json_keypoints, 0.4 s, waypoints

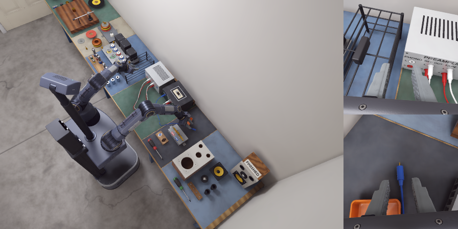R 621 -448 57, 27 -59 -76, -91 -41 0, 33. L 597 201 207, 74 0 -67, 0 -100 0, 33. Base. Camera -70 -846 1779, 34 30 -89, 72 -69 4
{"right": {"points": [588.5, -377.9, 148.4, 644.5, -437.5, 56.7, 596.6, -459.3, 56.7]}, "left": {"points": [507.9, 200.9, 287.4, 596.9, 174.4, 206.9, 596.8, 227.1, 206.8]}, "base": [0.0, 0.0, 0.000]}

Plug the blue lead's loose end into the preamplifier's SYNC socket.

{"right": {"points": [589.1, -380.2, 144.6, 645.6, -439.7, 53.1, 597.7, -461.7, 53.0]}, "left": {"points": [508.4, 201.7, 287.0, 597.4, 175.3, 206.5, 597.3, 228.0, 206.4]}, "base": [0.0, 0.1, 0.000]}
